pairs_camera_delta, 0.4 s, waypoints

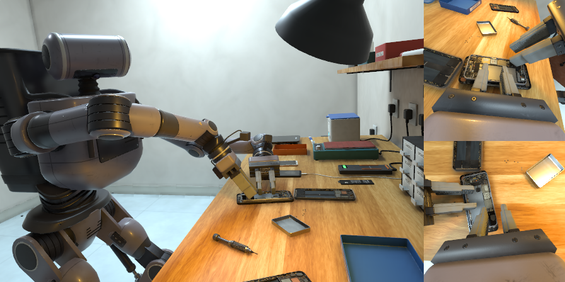R 108 140 845, 62 78 1, -14 12 -98, 30. L 161 142 892, -6 63 -78, -99 7 14, 28. Camera 339, -9 -98 -18

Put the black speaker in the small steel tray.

R: position x=+2 y=+0 z=-2 rotation rx=-0.4 ry=+0.0 rz=+0.5 grip=-1 | L: position x=+0 y=+17 z=+5 rotation rx=+2.1 ry=-0.2 rz=+0.0
